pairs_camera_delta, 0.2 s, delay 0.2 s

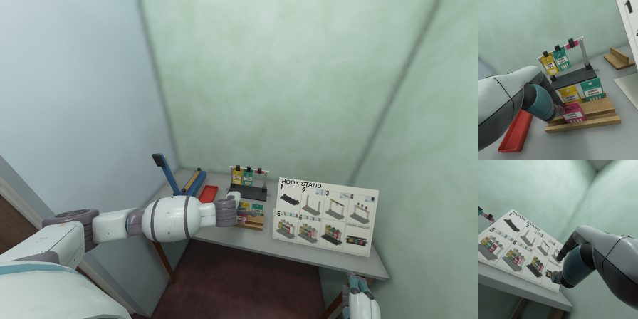R 357 405 522, 35 2 94, 20 -98 -6, 15, tips 21 33 153, 23 83 154, 8 54 93. L -9 254 793, 11 70 71, 6 71 -70, 0, tips 22 -47 154, 25 -67 156, 9 -54 93. Base. Head 23 32. Camera 743, 0 -85 -53

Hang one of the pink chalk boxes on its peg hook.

R: rotation rx=+0.0 ry=-0.1 rz=+0.0 thumb thumb_x=+0 thumb_y=+0 thumb_z=+0 index index_x=-1 index_y=+0 index_z=+0 middle middle_x=+0 middle_y=+0 middle_z=-1 | L: position x=-1 y=-23 z=-14 thumb thumb_x=+2 thumb_y=-17 thumb_z=-6 index index_x=+3 index_y=+18 index_z=-7 middle middle_x=+0 middle_y=+1 middle_z=-6 | base forward=+0 left=+0 turn_left=+0.0
